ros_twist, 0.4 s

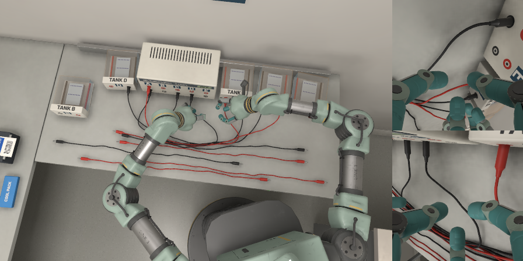R 595 -54 104, 29 52 -81, -68 -48 -55, 26, tips 0 -21 147, 18 11 147, -18 10 147. L 605 53 105, 22 -51 -83, 97 20 13, 25, tips 0 20 147, 18 -10 147, -18 -11 147. Base. Camera 266 152 1242, 24 -7 -97, -29 -96 0

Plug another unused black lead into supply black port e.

right_twist: {linear: {x: -0.001, y: 0.001, z: 0.003}, angular: {x: 0.00, y: -0.01, z: 0.00}}
right_gripper: {position: 0.025}
right_thumb: {thumb_x: 0.000, thumb_y: 0.000, thumb_z: 0.000}
right_index: {index_x: 0.000, index_y: 0.000, index_z: 0.000}
right_middle: {middle_x: 0.000, middle_y: 0.000, middle_z: 0.000}
left_twist: {linear: {x: -0.001, y: 0.001, z: 0.001}, angular: {x: 0.00, y: 0.00, z: 0.00}}
left_gripper: {position: 0.025}
left_thumb: {thumb_x: 0.000, thumb_y: 0.000, thumb_z: 0.000}
left_index: {index_x: 0.000, index_y: 0.000, index_z: 0.000}
left_middle: {middle_x: 0.000, middle_y: 0.000, middle_z: 0.000}
cmd_vel: {linear: {x: 0.110, y: 0.261}, angular: {z: 0.158}}
